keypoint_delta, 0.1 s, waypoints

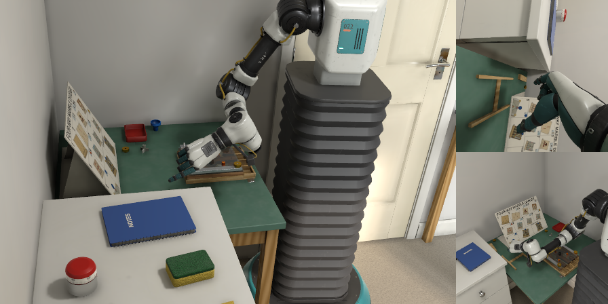R -88 823 1340, -66 68 31, -45 -3 -89, 72, tips 15 -12 123, 15 106 124, 6 44 75, -10 40 66, -21 39 60. Base. Camera 978, 3 49 87, 100 -6 0

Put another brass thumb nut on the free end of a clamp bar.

R501499499502501505498501497t500500500i500500500m500499501r500500500l500500500 B498495511
